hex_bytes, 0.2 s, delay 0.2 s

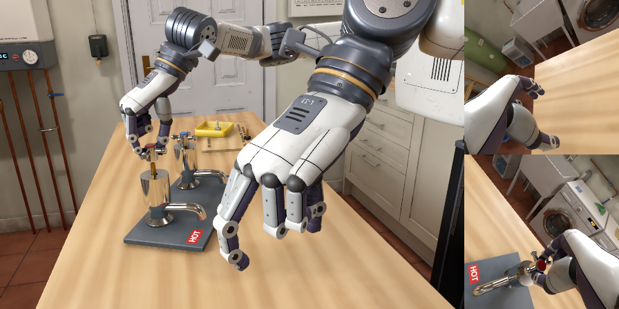R -153 211 604, 0 100 0, -85 0 -52, 6, tips 15 33 124, 16 63 125, 7 45 63, -10 43 56, -22 42 51. L 36 196 299, 0 100 0, 86 0 51, 77, tips 15 -1 125, 24 -93 126, 6 -93 125, -10 -41 66, -21 -39 60. Base. Camera 368, -1 35 94, 100 4 0

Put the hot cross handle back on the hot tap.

7E57F6832800800800FFF800800800800800800800800800800800800800800800800800800800800800326800800800800800800800800800800800800800800800800800800
